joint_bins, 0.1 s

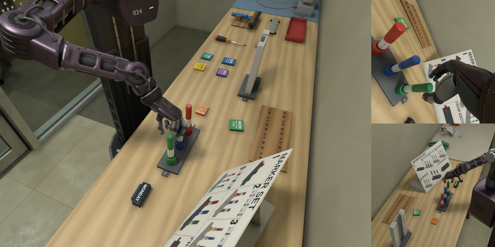R joints 87 60 -113 113 37 -41 37, 506 -211 161, 20 -24 -95, 78 62 1, 37, tips 13 14 104, 20 64 105, 6 64 105, -8 34 55, -18 33 48. Torso joints 732. Base. Camera 872 -503 695, -49 48 -73, 68 73 2

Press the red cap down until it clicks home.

136 126 125 132 145 125 116 117 128 128 128 128 128 128 128 128 128 128 128 128 128 128 129 128 128 128 128
